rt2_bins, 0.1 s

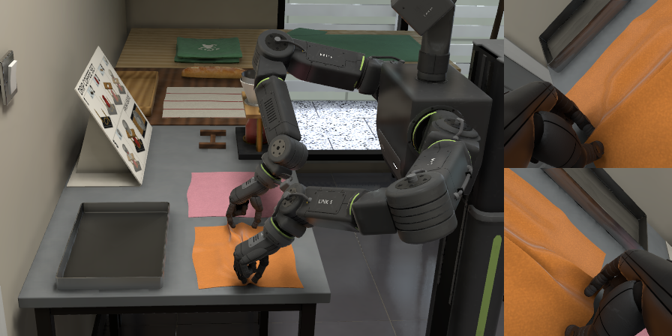R 452 8 12, 0 0 -100, 100 -5 0, 23, tips 12 15 104, 12 64 105, 5 37 58, -8 34 52, -17 33 47. L 454 240 12, 0 0 -100, -100 5 0, 0, tips 13 -31 103, 14 -50 104, 6 -38 52, -8 -36 47, -18 -35 43. Base. Camera 561 1443 795, -8 -91 -41, -100 8 2

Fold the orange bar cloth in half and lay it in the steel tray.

0 128 128 128 128 128 128 232 128 129 128 129 127 128 128 128 128 128 128 127 128 128 127 128 128 128 128 128 128 254 128 128 128 128 128 128 128 128 128 128 128 128 128 128 128 128 128 128
